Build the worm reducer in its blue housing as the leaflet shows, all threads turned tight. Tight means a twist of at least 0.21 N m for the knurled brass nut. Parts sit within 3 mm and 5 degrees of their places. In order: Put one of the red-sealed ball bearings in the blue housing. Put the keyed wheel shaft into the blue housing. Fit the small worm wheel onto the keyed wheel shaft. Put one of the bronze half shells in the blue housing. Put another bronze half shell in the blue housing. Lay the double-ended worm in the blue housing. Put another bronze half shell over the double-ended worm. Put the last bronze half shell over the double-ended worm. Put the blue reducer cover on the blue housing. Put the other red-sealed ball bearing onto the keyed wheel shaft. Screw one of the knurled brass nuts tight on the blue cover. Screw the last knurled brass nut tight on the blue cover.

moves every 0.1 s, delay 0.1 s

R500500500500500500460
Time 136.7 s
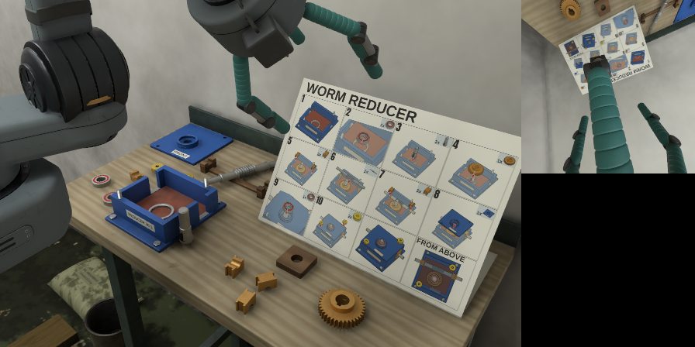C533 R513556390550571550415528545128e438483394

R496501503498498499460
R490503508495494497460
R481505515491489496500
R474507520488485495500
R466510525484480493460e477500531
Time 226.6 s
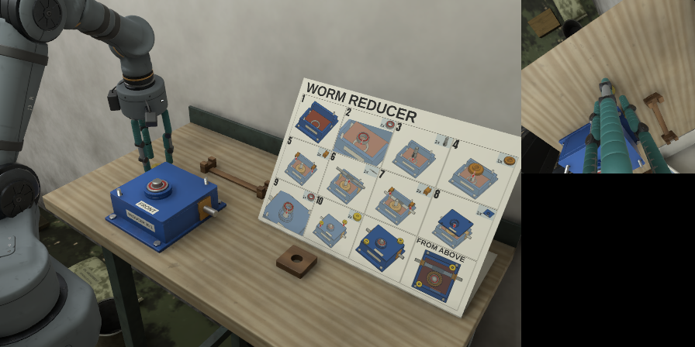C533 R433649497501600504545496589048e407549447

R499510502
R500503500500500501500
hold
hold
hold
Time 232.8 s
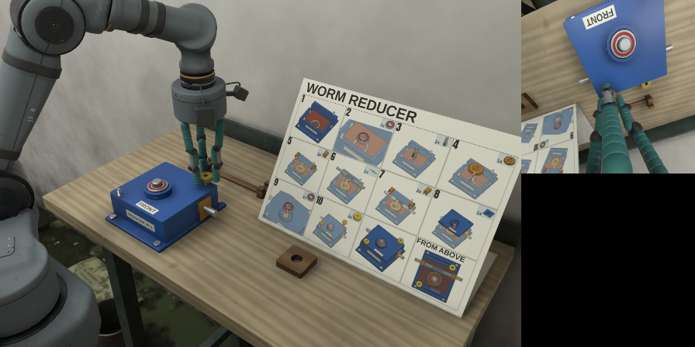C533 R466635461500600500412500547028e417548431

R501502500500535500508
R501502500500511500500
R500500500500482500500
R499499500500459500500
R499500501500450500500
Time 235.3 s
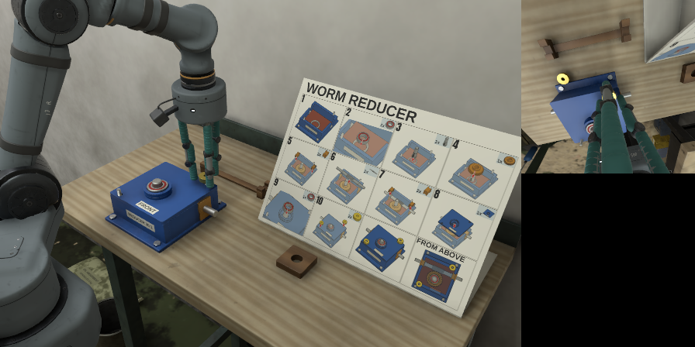C533 R466635461500600500600500505037e420543430

R500500500500449500500e501500501
R500500500500448500500
R500500500500448500500
R501500500500449500500
R501500500500452500482
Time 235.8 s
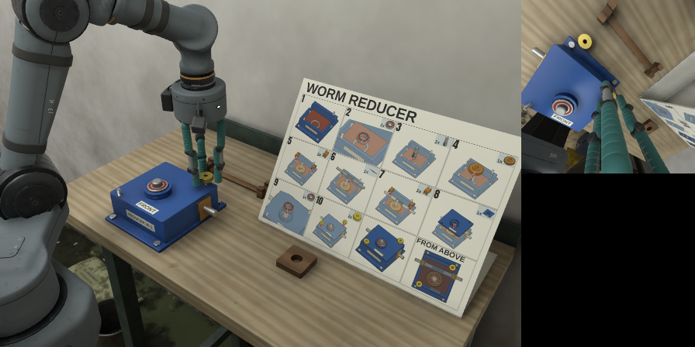C533 R466635461500600500552500585037e421542429

R499500500500469500500
R499500500500488500500
R500500500500497500500
hold
hold
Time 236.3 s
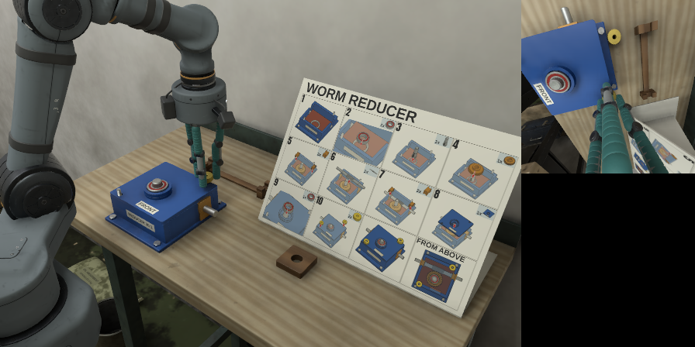C533 R466635461500600500516500599029e421542429

hold
hold
R501500500500524500500
R501500500500547500500
R501500500500555500500
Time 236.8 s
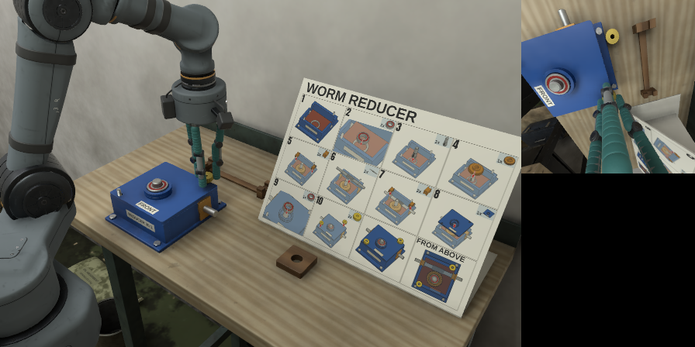C533 R466635461500600500539500592028e421542429

R501500500500556500500
R501500500499555500500
R501500500499555500500e497505504
R501500500500556500500
R501500500500556500500
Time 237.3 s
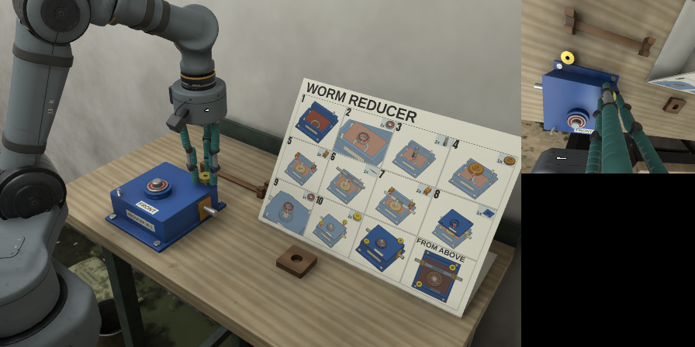C533 R466635461500600500599500512028e420544430

R501500500500555500500
R501500500500556500500
R501500500499556500500
R501500500499555500500
R501500500500556500500
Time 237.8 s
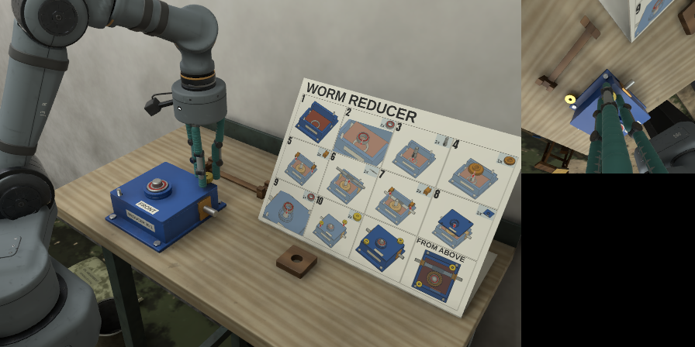C533 R466635461499600500552500414028e419545431

R501500500500556500500
R501500500500556500500
R501500500500555500500
R501500500499555500500
R501500500499556500500e498507502
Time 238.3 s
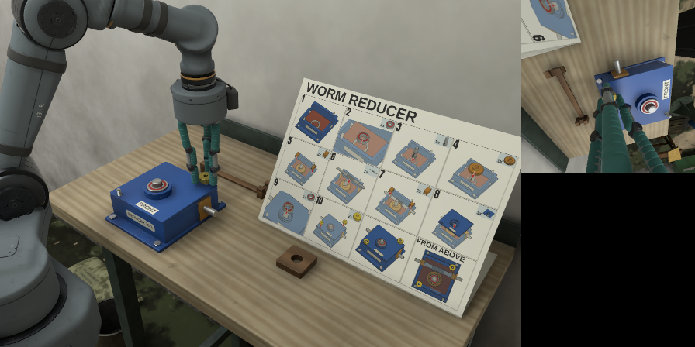C533 R466635461500600500462500408028e419545431

R501500500500556500500
R501500500500555499500
R501500500499555500500
R501500500499556500500
R501500500499556499500
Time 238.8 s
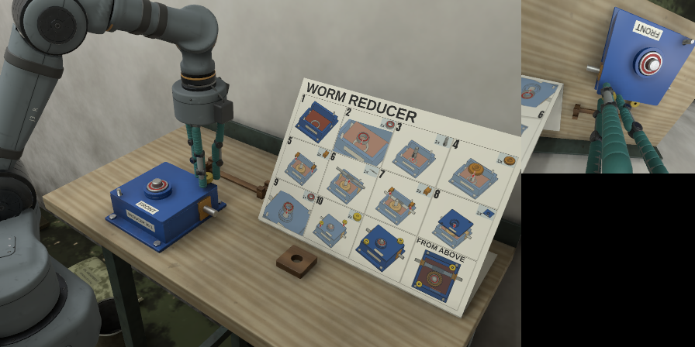C533 R466636461499600500401499487028e418548431

R501500500499556499500
R501500500499555500500
R501500500500552500510
R500500500500534500508
R500500500499510500500
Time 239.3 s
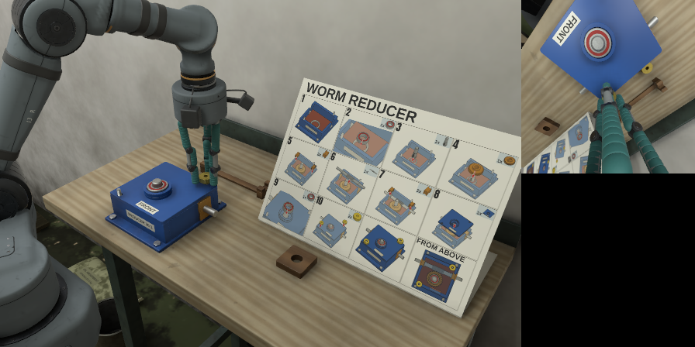C533 R466636461500600501434499575031e417548431

R500500500499481500500
R500500500500459500500
R499500500500450500500
R499500500500449500500
R500500501500448500500
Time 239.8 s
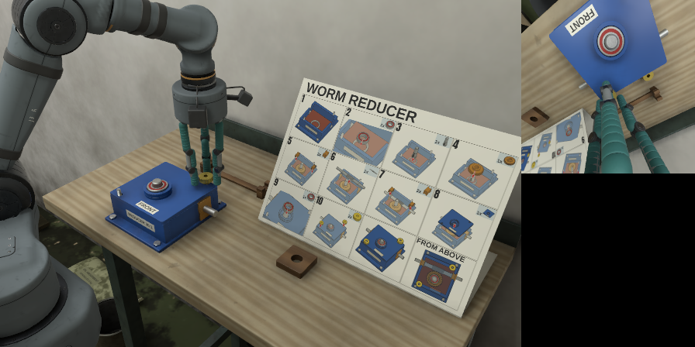C533 R466635461500600500405500530037e418547431

R500500500500448500500e500500500
R500500500500449500500
R500500500500449501500
R500500500500448501500
R500500500500448500500
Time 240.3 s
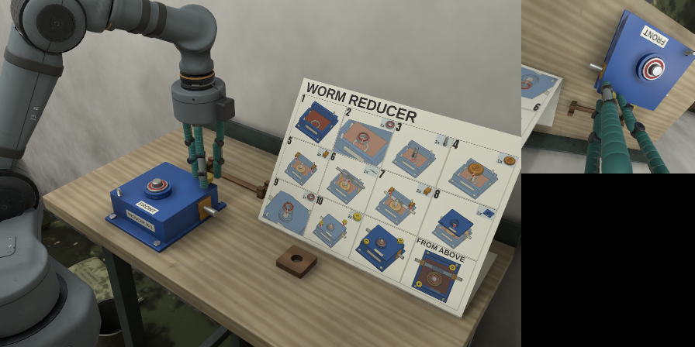C533 R466636461500600500421500439037e418546431

R500500500501448500500
R500500500501449500500
R501500500500449500500
R500500500500449500500e500500500
R500500500500448500500
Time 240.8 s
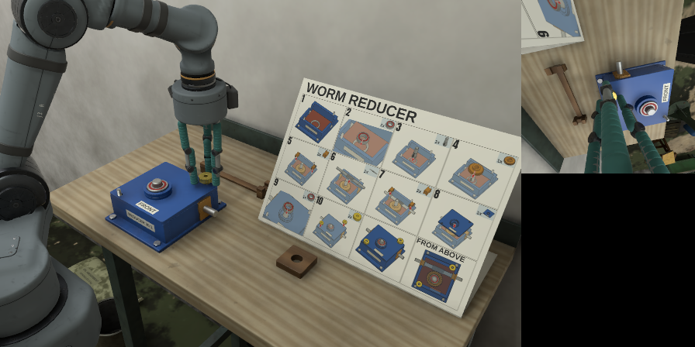C533 R467636461500600500506500400037e419545431

R499500500500448500500
R500500500500449500500
R500500500500449500500
R500500500500448500500
R500500499500448501500
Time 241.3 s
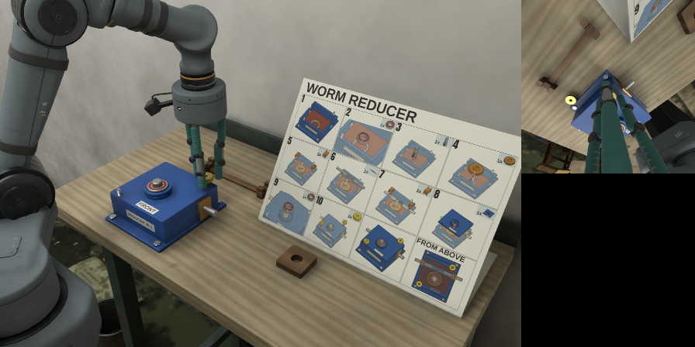C533 R466636461500600500591500458037e419544430

R500500500500449501500
R500500500500449500500e500501501
R500500500500448500500
R499500500500448500500
R501500500500449500500
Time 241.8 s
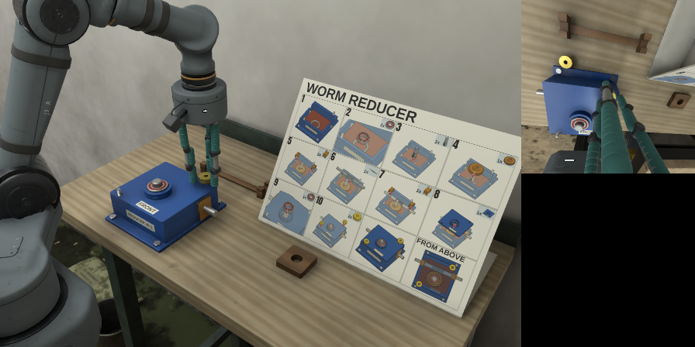C533 R466635461500600500591500543037e420543430

R501500500500449500500
R500500500500448500500
R500500500500452500482
R500500500500469500500
R500500500500487500500
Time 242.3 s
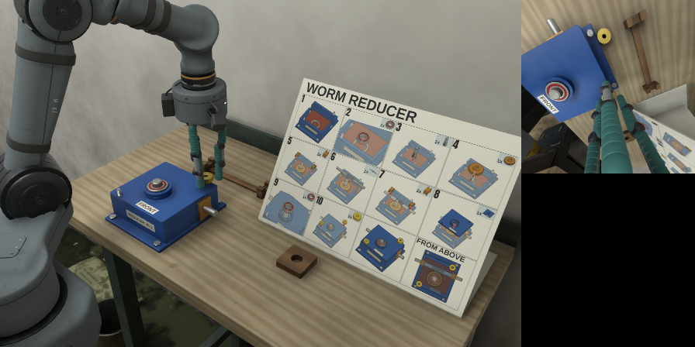C533 R467635461500600500522500598034e421542429

R500500500
hold
hold
hold
hold
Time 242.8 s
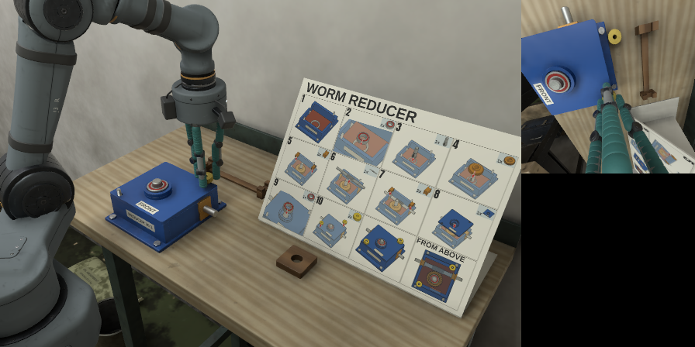C533 R466636461500600500517500599028e421542429

R501500500500523500500
R501500500500546500500
R501500500500555500500
R501500500500556500500
R501500500500556500500
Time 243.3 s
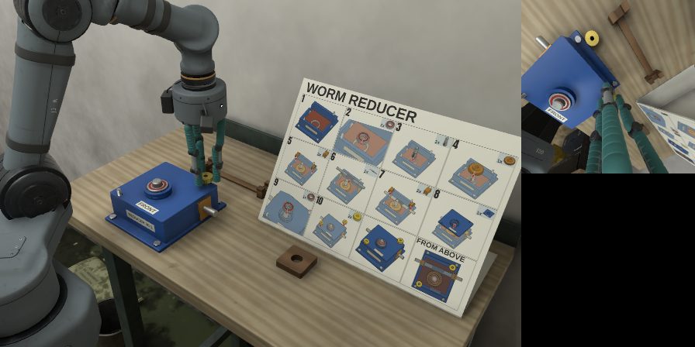C533 R466636461500600500572500569028e421543430

R501500500500556500500e496505503
R501500500500556500500
R500500500499556500500
R501500500499556500500
R501500500500556500500
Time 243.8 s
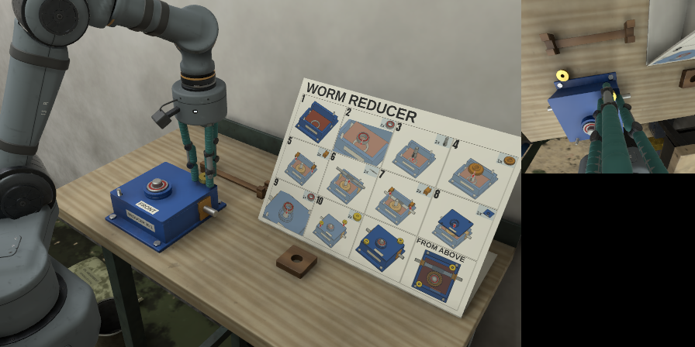C533 R466636461499600500596501471028e419544431

R501500500500556500500
R501500500500555500500
R501500500500555500500
R501500500499556500500
R501500500499556500500
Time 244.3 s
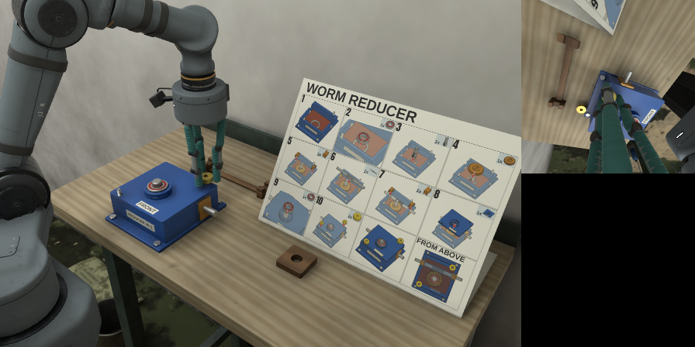C533 R466636461500600500524500403028e419545431

R501500500500556500500
R501500500500555500500
R501500500500556500500
R501500500500556500500e497507500
R501500500499556500500
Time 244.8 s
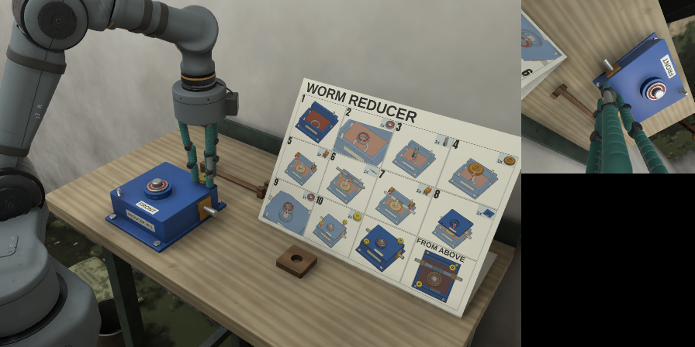C533 R466636461499600500427500431028e418547431

R501500500499555499500
R501500500499555500500
R501500500499556500500
R501500500499556500500
R501500500499555500500
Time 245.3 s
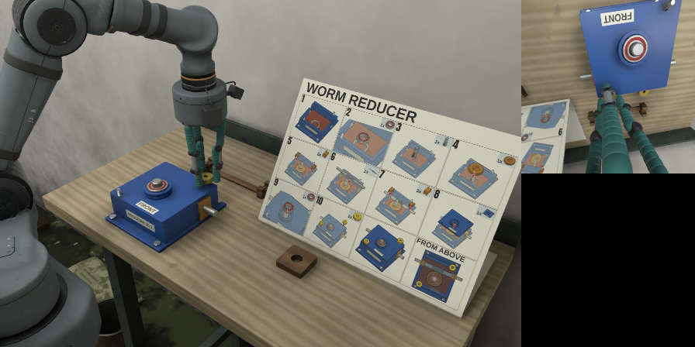C533 R466636461499600500404499528028e418548431

R501500500499552500510
R501500500499534500508
R500500500500510500500
R499501501500481500500
R499500500500459500500
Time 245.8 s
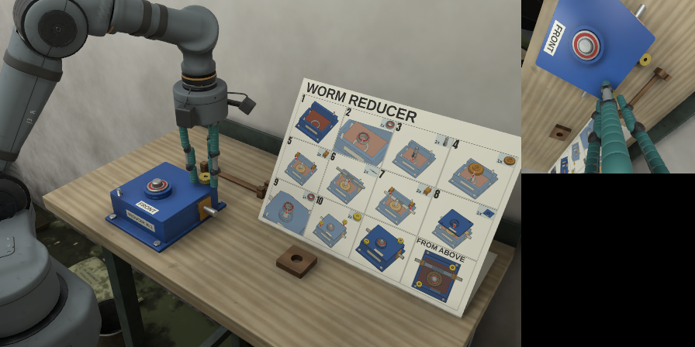C533 R467636461500600500434500575036e418548431

R500500500500450500500
R500500500500448500500
R500500500500448500500
R500500500500449500500
R500500500500449500500
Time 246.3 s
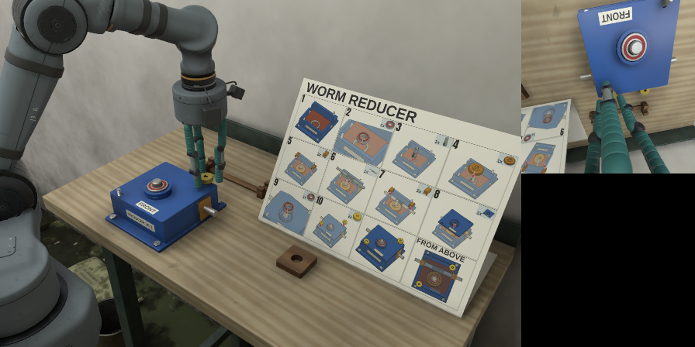C533 R466636461500600500400500491036e418547431

R500500500500448500500e499501500
R500500500500448500500
R499500500500449500500
R500500500500449501500
R500500500500448501500
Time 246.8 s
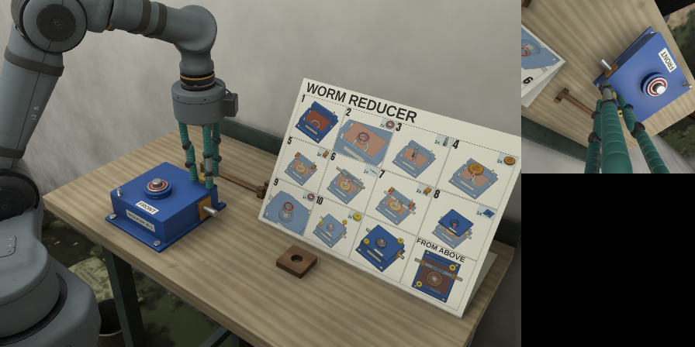C533 R466636461500600500451500413036e418546431

R500500500501448500500
R500500500501449500500
R500500500500449500500
R500500500500448500500
R500500500500448500500
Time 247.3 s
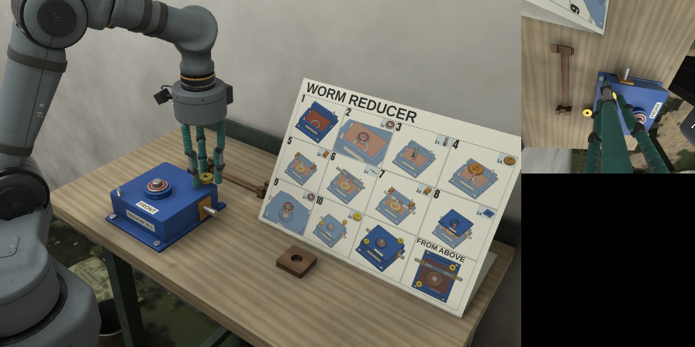C533 R466636461500600500553500415036e419544430

R500500500500449500500
R500500500500449500500e501501501
R500500500500448501500
R500500500500448500500
R501500499500449500500
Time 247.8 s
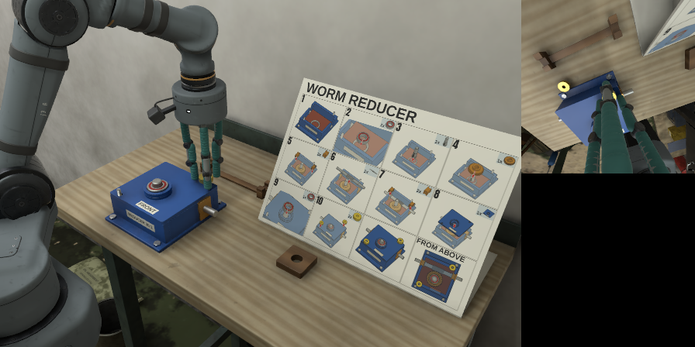C533 R466636461500600500599500486036e419544430

R500500499500449500500
R500500500500448500500
R500500500500448500500
R500500500500449500500
R500500500500449500500
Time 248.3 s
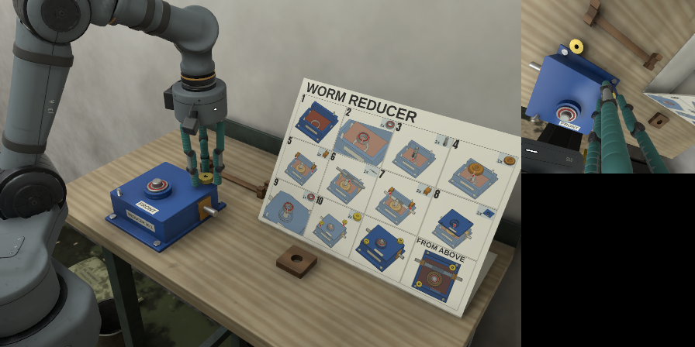C533 R466636461500600500567500574036e421542429

R500500500500452500482
R500500500500469500500e499501501
R500500500500487500500
hold
hold
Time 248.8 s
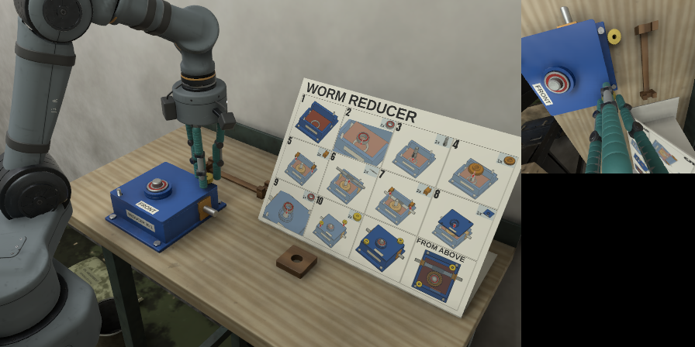C533 R466636461500600500515500599029e421542429

hold
hold
R501500500500523500500
R501500500500547500500
R500500500500556500500
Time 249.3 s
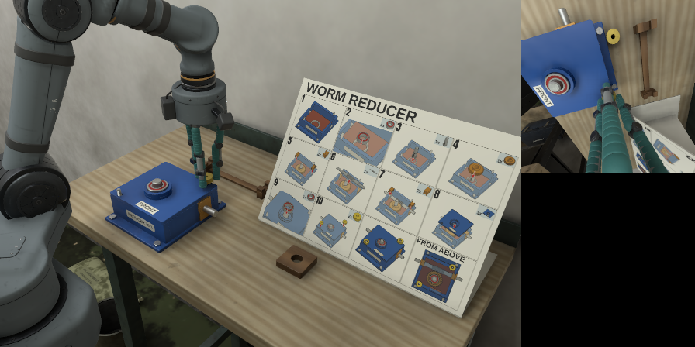C533 R466636461500600500538500593028e420543430

R500500500500556500500
R500500500500555500500
R501500500500555500500
R501500500500556500500
R501500500500556500500
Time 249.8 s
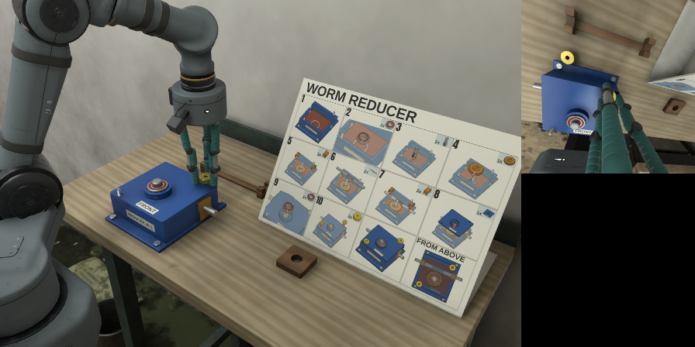C533 R466636461500600500599500514028e420543430

R501500500500556500500
R501500500500555500500
R501500500500555500500e498505502
R501500500500556500500
R501500500500556500500
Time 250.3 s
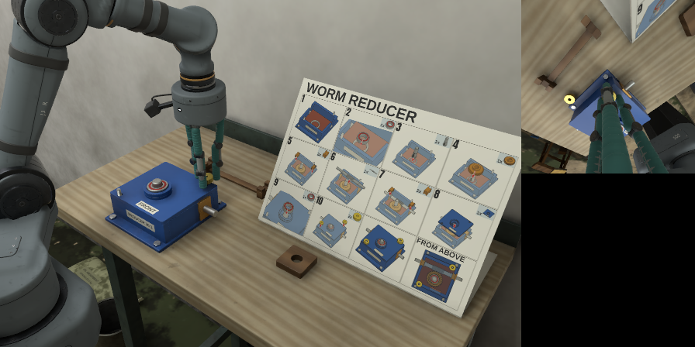C533 R466636461500600500561500421028e419545431

R501500500500555500500
R501500500500555500500
R501500500500556500500
R501500500500556500500
R501500500500556501500
